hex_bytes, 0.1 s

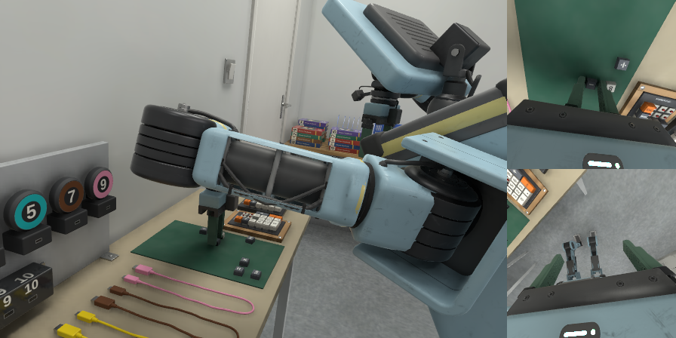R 331 165 887, 0 100 0, 68 0 73, 110. L -52 380 748, 0 100 -1, 27 1 96, 25. Base. Camera 398, 3 27 96, 99 -10 0

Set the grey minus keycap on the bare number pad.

8008008008008008000007FE8008057EB810800FFF800800800
